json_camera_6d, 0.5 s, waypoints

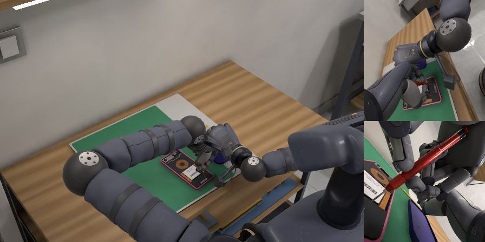R 85 55 1396, -27 -1 96, -50 -85 -15, 0, tips 35 65 102, 21 42 64, 5 40 64, -10 38 59, -22 38 55. L 65 141 1278, -14 80 58, -54 43 -73, 0, tips 18 -36 106, 19 -57 107, 6 -45 62, -10 -43 56, -22 -42 51. Base. Camera 1796, 2 -75 -66
{"right": {"position": [0.085, 0.055, 1.396], "rotation": [-0.820, 0.525, -0.226, -0.504, -0.851, -0.148], "gripper": 0.000, "thumb": [0.035, 0.065, 0.102], "index": [0.021, 0.042, 0.064], "middle": [0.005, 0.040, 0.064], "ring": [-0.010, 0.038, 0.059], "little": [-0.022, 0.038, 0.055]}, "left": {"position": [0.065, 0.141, 1.278], "rotation": [0.829, 0.416, -0.374, -0.541, 0.426, -0.725], "gripper": 0.000, "thumb": [0.018, -0.036, 0.106], "index": [0.019, -0.057, 0.107], "middle": [0.006, -0.045, 0.062], "ring": [-0.010, -0.043, 0.056], "little": [-0.022, -0.042, 0.051]}, "base": [0.000, 0.000, 0.000]}

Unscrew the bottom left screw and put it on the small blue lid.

{"right": {"position": [0.085, 0.055, 1.396], "rotation": [-0.820, 0.525, -0.227, -0.504, -0.851, -0.148], "gripper": 0.000, "thumb": [0.034, 0.065, 0.102], "index": [0.021, 0.042, 0.065], "middle": [0.005, 0.040, 0.064], "ring": [-0.010, 0.038, 0.059], "little": [-0.022, 0.037, 0.055]}, "left": {"position": [0.064, 0.143, 1.279], "rotation": [0.949, 0.256, -0.182, -0.292, 0.503, -0.814], "gripper": 0.000, "thumb": [0.019, -0.043, 0.102], "index": [0.020, -0.052, 0.105], "middle": [0.006, -0.045, 0.062], "ring": [-0.010, -0.043, 0.057], "little": [-0.021, -0.042, 0.051]}, "base": [0.000, 0.000, 0.000]}
